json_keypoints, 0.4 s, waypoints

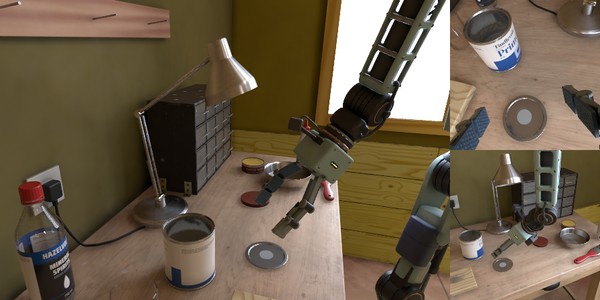R 565 -98 863, 63 -12 -77, -18 -98 1, 108. Camera 853 383 1192, -34 -88 -33, -93 36 1
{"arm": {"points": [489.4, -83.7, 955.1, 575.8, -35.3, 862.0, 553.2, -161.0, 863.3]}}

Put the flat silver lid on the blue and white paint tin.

{"arm": {"points": [499.3, -71.9, 884.7, 585.4, -24.8, 791.5, 563.4, -147.8, 792.8]}}
